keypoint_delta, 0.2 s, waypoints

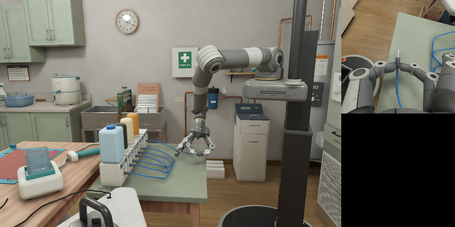R 137 486 1224, -8 71 -70, -99 -11 1, 6, tips 0 -17 158, 30 115 165, 0 12 161, -30 114 165. Camera 1276, 0 21 98, 100 2 0

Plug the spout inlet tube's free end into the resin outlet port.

R505498521468489491480490497t500503499i500497501m500495497r500497502
